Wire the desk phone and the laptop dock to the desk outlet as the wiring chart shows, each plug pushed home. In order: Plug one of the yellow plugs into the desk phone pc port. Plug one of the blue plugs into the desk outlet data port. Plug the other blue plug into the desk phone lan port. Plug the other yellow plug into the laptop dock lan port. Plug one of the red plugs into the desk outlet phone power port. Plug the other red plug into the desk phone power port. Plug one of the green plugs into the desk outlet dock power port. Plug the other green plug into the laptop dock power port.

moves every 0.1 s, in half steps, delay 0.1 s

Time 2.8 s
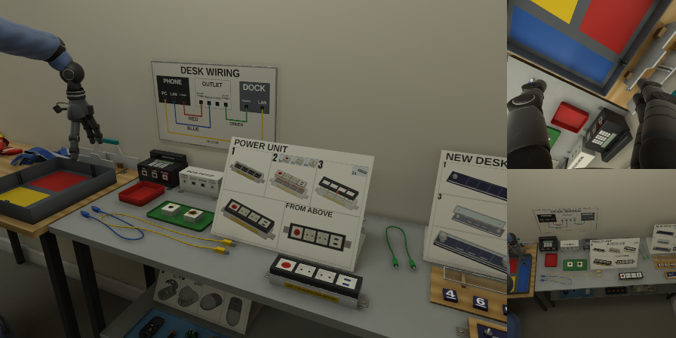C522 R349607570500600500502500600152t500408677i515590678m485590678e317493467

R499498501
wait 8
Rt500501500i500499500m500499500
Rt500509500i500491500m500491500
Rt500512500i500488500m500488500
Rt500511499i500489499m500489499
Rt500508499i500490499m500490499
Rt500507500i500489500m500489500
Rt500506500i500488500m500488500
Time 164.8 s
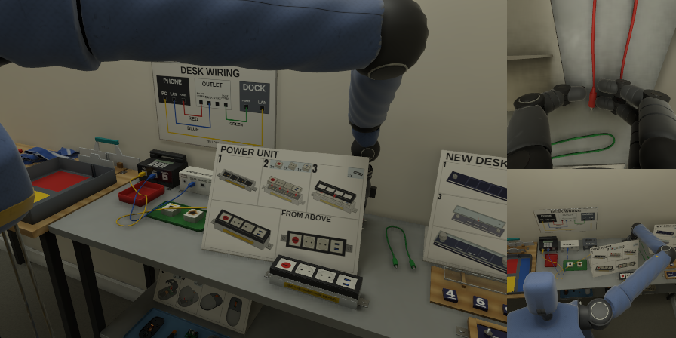C522 R577648493498600508541493591015t500481659i515518660m485518660e548504397

Rt500505500i500495500m500495500
Ri500495500m500495500
Rt500504500i500495500m500495500
Rt500504500i500495500m500498500
Rt500498500i500495500m500501500
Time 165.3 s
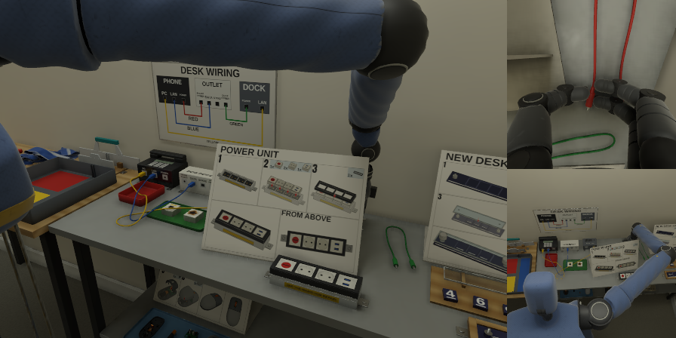C522 R577648493498600508541493591005t500486659i515513660m485513660e548504397

Ri500494499
Ri500494499
Ri500494499
Rt500502499i500499499m500499499
Rt500504499i500499499m500497499
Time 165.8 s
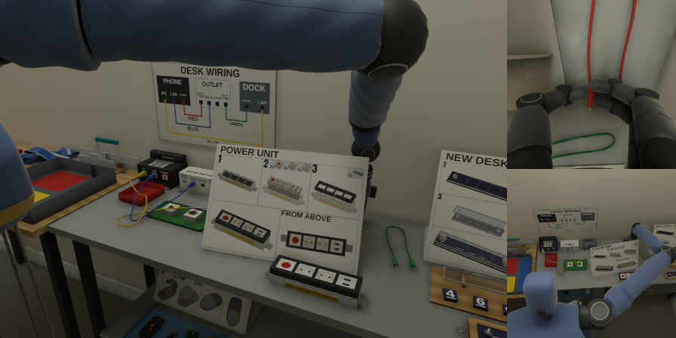C522 R577648493498600508541493591004t500483659i515506661m485514660e548504397

hold
Rt500503499
R497492497
R497486497i500498499
R497482500t500503499e499494510
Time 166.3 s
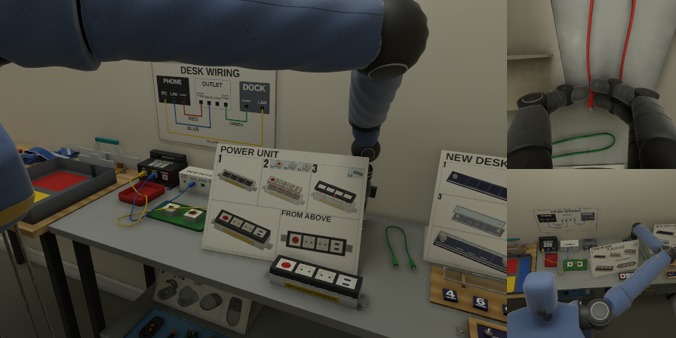C522 R577648493498600508541493591002t500485659i515507660m485513660e548504396

R497478500
R497478500
R497482497
R499486499
R499490499
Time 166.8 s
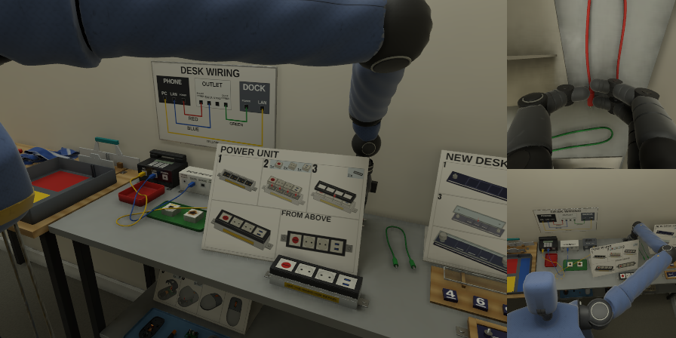C522 R577643493498600508541493591002t500486659i515507660m485513660e548501395

hold
R497494500
hold
hold
R494510494497498500500
R494524492494498503500
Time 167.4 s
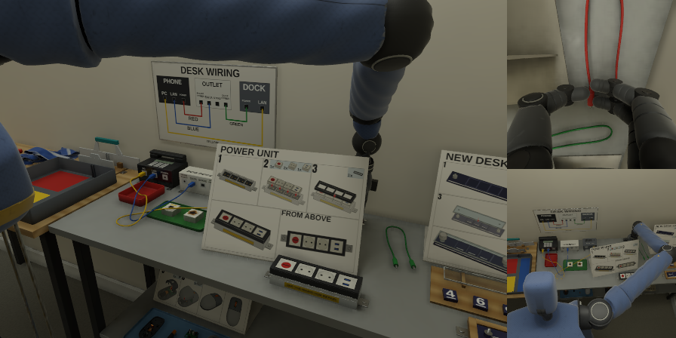C522 R577643493498600508541493591002t500486659i515507661m485513660e548501395

R496524493
R497516497
R497508500t500501499i500501499m500499499
R496504499t500498499i500506499m500502500
Rt500496500i500509500m500504501
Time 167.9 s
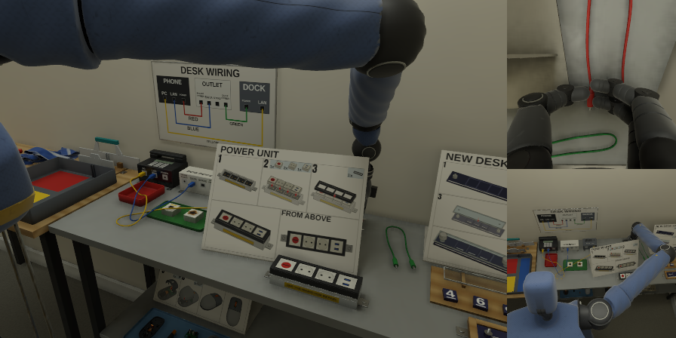C522 R577648492496600506541496591002t500486659i515507660m485513659e548504398

Ri500509500m500504501
R497500500t500496501m500504501
Ri500502500
hold
hold
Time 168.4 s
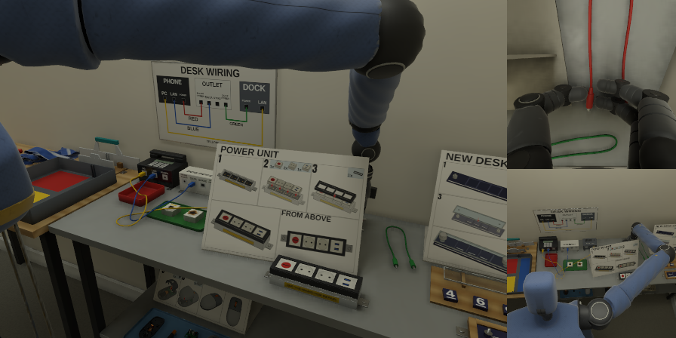C522 R577649492496600506541496591012t500482658i515517660m485516659e548504398

Rm500502501
Rt500502501i500498500m500499501
Rt500505501i500495500m500496501
hold
Rt500504500i500495500m500495500
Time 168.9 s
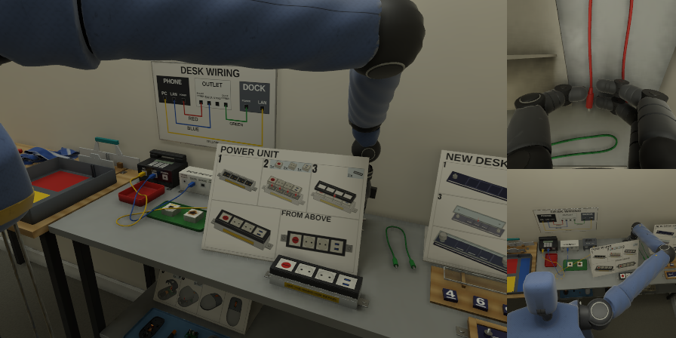C522 R577648492496600506541496591010t500483659i515515660m485516660e548504398

Rt500499500i500495500m500500501
Rt500498500i500495500m500501500
Ri500494500m500501500
Ri500494499
Ri500494499
